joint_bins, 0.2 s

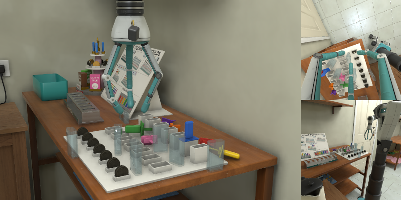R joints 63 146 -102 121 -83 55 66, 21 -566 207, 0 0 -100, 9 100 0, 46, tips 0 -29 199, 26 15 200, -26 15 200. Torso joints 525. Base. Camera -709 -840 419, 92 29 -25, 30 -95 0

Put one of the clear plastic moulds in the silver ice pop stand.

128 128 128 128 128 128 128 68 128 128 128 128 128 128 128 128 128 128 115 132 147
